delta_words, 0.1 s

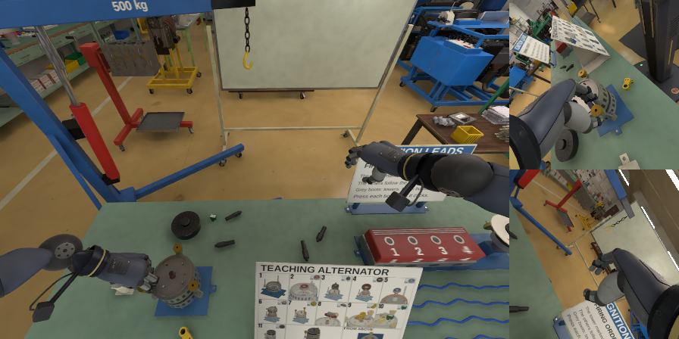R 285 399 380, 5 92 40, -54 -31 78, 39, tips 15 20 124, 24 74 126, 6 74 126, -10 40 66, -21 39 60. L -309 625 155, -1 100 0, -100 -1 1, 20, tips 15 -29 124, 24 -63 125, 6 -63 125, -10 -40 65, -21 -39 58. Base. Camera 1603, 0 72 70, 100 0 0

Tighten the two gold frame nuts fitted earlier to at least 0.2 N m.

R right 0 close 1t500500500i500500500m500501500r500500500l500500500 L right 0 cw 1 close 16t503474490i498512496m499512494r500500497l501500498 B500500500
